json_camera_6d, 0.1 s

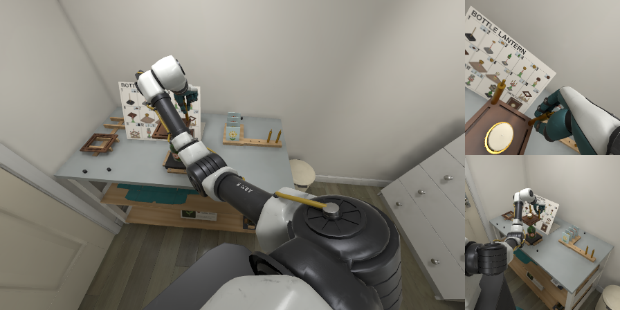R -196 -191 685, -5 63 77, 7 -77 64, 5, tips 16 35 124, 25 54 126, 6 57 125, -10 42 57, -22 41 52. Base. Head -41 46. Camera 1400, 4 -66 -75
{"arm": {"position": [-0.196, -0.191, 0.685], "rotation": [-0.996, -0.085, 0.000, 0.066, -0.769, 0.636], "gripper": 0.005, "thumb": [0.016, 0.035, 0.124], "index": [0.025, 0.054, 0.126], "middle": [0.006, 0.057, 0.125], "ring": [-0.010, 0.042, 0.057], "little": [-0.022, 0.041, 0.052]}, "base": [0.000, 0.000, 0.000], "head": [-0.718, 0.802]}

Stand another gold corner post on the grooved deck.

{"arm": {"position": [-0.196, -0.189, 0.688], "rotation": [-0.996, -0.085, 0.000, 0.066, -0.769, 0.636], "gripper": 0.000, "thumb": [0.017, 0.042, 0.122], "index": [0.023, 0.050, 0.125], "middle": [0.006, 0.054, 0.123], "ring": [-0.011, 0.042, 0.057], "little": [-0.022, 0.041, 0.053]}, "base": [0.000, 0.000, 0.000], "head": [-0.718, 0.802]}
